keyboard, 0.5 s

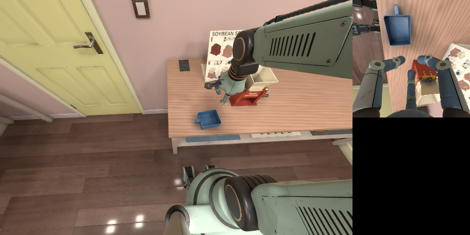R 209 417 322, 10 98 17, 31 -20 93, 32, tips 0 -24 146, 21 12 147, -21 12 146. Base. Camera 620, 0 89 46, 100 0 0

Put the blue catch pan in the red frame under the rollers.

> a58 f50 s28 i2 e34 x1
